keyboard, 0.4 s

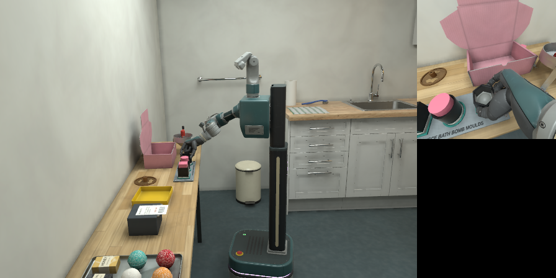R -155 621 1886, -35 75 -56, -86 -1 51, 34, tips 15 12 124, 15 77 125, 6 45 62, -10 43 56, -22 41 51. Base. Camera 1501, -1 27 96, 100 4 0

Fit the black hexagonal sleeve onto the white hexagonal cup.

> f6 x15
